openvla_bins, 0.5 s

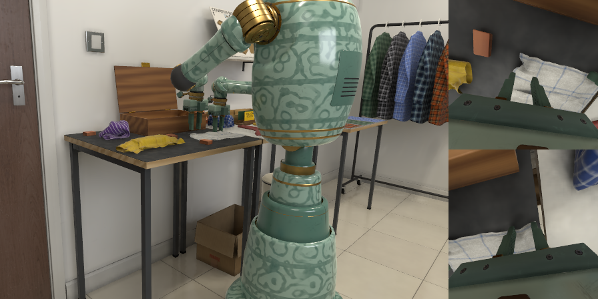R -31 -98 1701, -8 97 24, 65 -14 75, 33. L -129 -100 1536, -6 97 24, 67 -14 73, 33. Base. Camera 1094, 4 -97 -22

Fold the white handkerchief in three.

128 128 128 128 128 128 75 110 124 150 128 128 128 76 128 128 128
